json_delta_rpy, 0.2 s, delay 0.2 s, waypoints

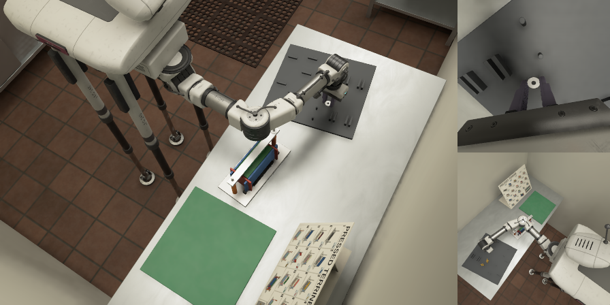R 716 286 22, 0 0 -100, -99 12 0, 23. Base. Camera 964 -615 1416, -30 33 -89, 85 53 -9

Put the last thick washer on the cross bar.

{"arm": {"position": {"x": 3.3, "y": -53.4, "z": 49.4}, "rotation": {"roll": -0.2, "pitch": -0.1, "yaw": 0.0}, "grip": 0.14}, "base": {"forward": -0.7, "left": -0.1, "turn_left": 0.0}}
